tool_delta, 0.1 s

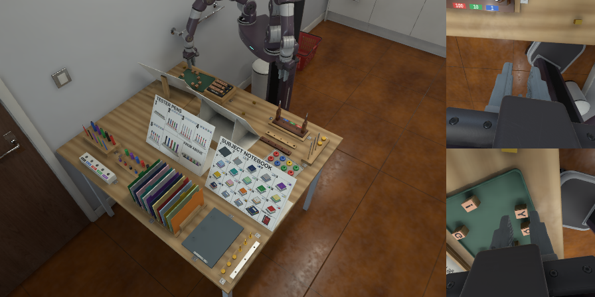R -262 1352 1882, 0 100 -1, 66 1 75, 25. L 306 1151 1467, 1 100 0, -70 1 72, 23. Base. Camera 1420, -2 77 64, 100 3 0

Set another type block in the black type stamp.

R501501502500501500500 L500500500 B500500500
